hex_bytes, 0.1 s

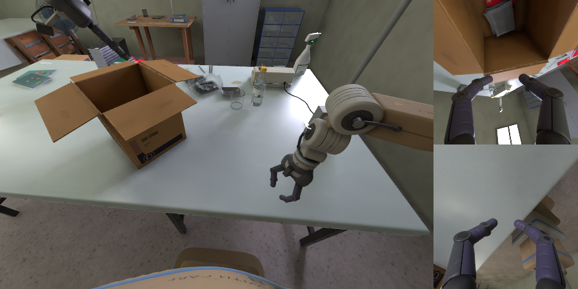R 200 473 223, -16 98 -6, 39 0 -92, 29, tips 0 -23 146, 0 23 146. L -280 150 495, 27 85 45, -67 -17 72, 47, tips 0 32 146, 0 -32 146. Head 5 48. Camera 1301, 0 75 67, 100 0 0

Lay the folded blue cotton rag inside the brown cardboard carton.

done
